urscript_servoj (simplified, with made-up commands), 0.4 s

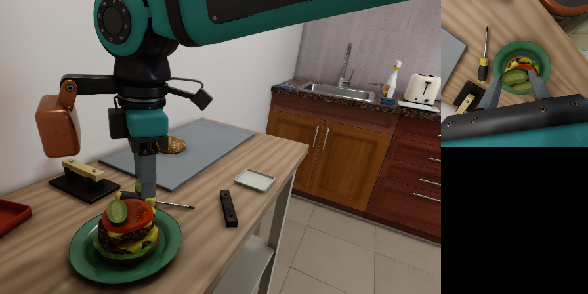R joints 5 -7 113 0 74 -49, 577 -48 111, 0 -1 -100, -69 72 0, 51. Camera 361 264 331, 27 -88 -39, -94 -33 9
servoj([0.0911, -0.1157, 1.9644, -0.0053, 1.2903, -0.8512])
rq_move(136)

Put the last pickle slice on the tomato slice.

servoj([0.0599, -0.1135, 1.9792, 0.0017, 1.2732, -0.8216])
rq_move(137)
